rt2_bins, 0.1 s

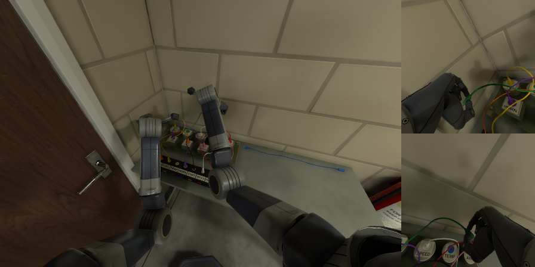R 708 -130 220, 20 1 -98, 74 -66 15, 1, tips 17 34 107, 18 57 108, 7 45 64, -10 42 58, -22 41 52. L 653 184 199, 38 8 -92, -81 -45 -37, 1, tips 17 -34 106, 19 -56 108, 7 -44 65, -10 -42 58, -22 -41 52. Base. Camera 119 -7 624, 75 -6 -66, -8 -100 0

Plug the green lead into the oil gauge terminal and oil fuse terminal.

0 138 145 128 146 114 124 253 128 128 128 128 128 128 128 128 128 128 128 128 128 128 128 123 131 126 109 118 138 255 128 128 128 128 128 128 128 128 128 128 128 128 128 128 128 128 128 128
